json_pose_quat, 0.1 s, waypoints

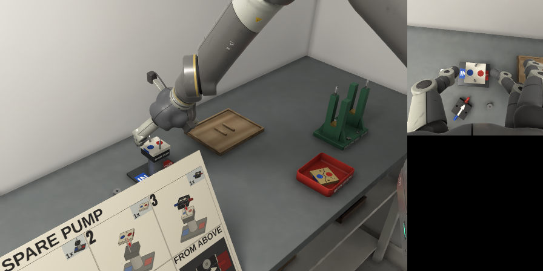R 720 -209 147, 50 -29 -82, -47 -88 2, 70, tips 0 -48 176, 30 108 169, 0 45 178, -30 109 168. Base. Camera 346 670 803, 22 -79 -57, -96 -29 3
{"arm": {"position": [0.720, -0.209, 0.147], "rotation": [0.082, 0.925, -0.228, 0.292], "gripper": 0.070, "thumb": [0.000, -0.048, 0.176], "index": [0.030, 0.108, 0.169], "middle": [0.000, 0.045, 0.178], "ring": [-0.030, 0.109, 0.168]}, "base": [0.000, 0.000, 0.000]}

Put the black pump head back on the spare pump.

{"arm": {"position": [0.735, -0.121, 0.177], "rotation": [0.130, 0.956, 0.221, 0.143], "gripper": 0.072, "thumb": [0.000, -0.049, 0.176], "index": [0.030, 0.124, 0.157], "middle": [0.000, 0.047, 0.178], "ring": [-0.030, 0.124, 0.158]}, "base": [0.001, 0.000, 0.000]}
